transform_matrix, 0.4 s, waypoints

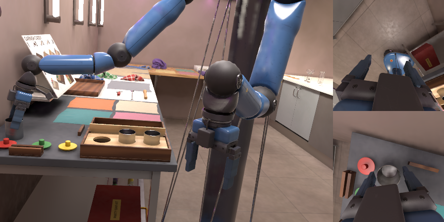R 633 -497 913, 29 -8 -95, -29 -96 0, 78. L 497 269 984, 0 0 -100, 0 -100 0, 94. Base. Camera 1032 581 1286, -73 -63 -26, -67 74 10
right matrix: 0.913 -0.288 0.289 0.633 -0.275 -0.958 -0.084 -0.497 0.301 -0.003 -0.953 0.913; gripper: 0.078
left matrix: 1.000 0.000 -0.001 0.497 0.000 -1.000 0.000 0.269 -0.001 0.000 -1.000 0.984; gripper: 0.094
base: 0.000 0.000 0.000

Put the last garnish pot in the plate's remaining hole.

right matrix: 0.912 -0.288 0.293 0.633 -0.274 -0.958 -0.087 -0.496 0.305 -0.001 -0.952 0.909; gripper: 0.071
left matrix: 1.000 0.000 0.000 0.496 0.000 -1.000 0.000 0.269 0.000 0.000 -1.000 0.984
base: 0.000 0.000 0.001
